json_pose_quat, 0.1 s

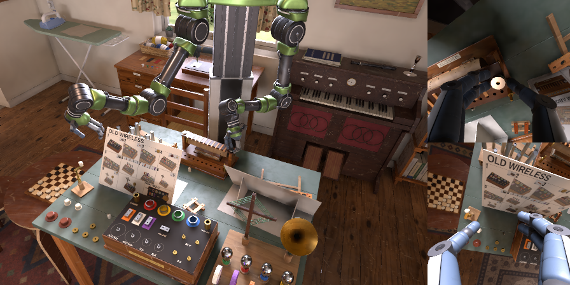R 418 -654 358, -24 17 -96, 11 98 14, 65, tips 0 -42 145, 12 40 146, -12 41 147. L 266 -14 139, -2 -1 -100, 86 50 -3, 27, tips 0 22 145, 12 -22 146, -12 -22 146. Base. Camera 1405 -210 1133, -77 6 -64, 5 100 3
{"right": {"position": [0.418, -0.654, 0.358], "rotation": [0.126, -0.048, -0.988, -0.078], "gripper": 0.065, "thumb": [0.000, -0.042, 0.145], "index": [0.012, 0.040, 0.146], "middle": [-0.012, 0.041, 0.147]}, "left": {"position": [0.266, -0.014, 0.139], "rotation": [0.007, -0.498, -0.867, 0.012], "gripper": 0.027, "thumb": [0.000, 0.022, 0.145], "index": [0.012, -0.022, 0.146], "middle": [-0.012, -0.022, 0.146]}, "base": [0.000, 0.000, 0.000]}

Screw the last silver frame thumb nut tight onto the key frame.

{"right": {"position": [0.418, -0.653, 0.358], "gripper": 0.066, "index": [0.012, 0.041, 0.146]}, "left": {"position": [0.264, -0.013, 0.139], "gripper": 0.010, "thumb": [0.000, 0.012, 0.142], "index": [0.012, -0.015, 0.144], "middle": [-0.012, -0.015, 0.144]}}
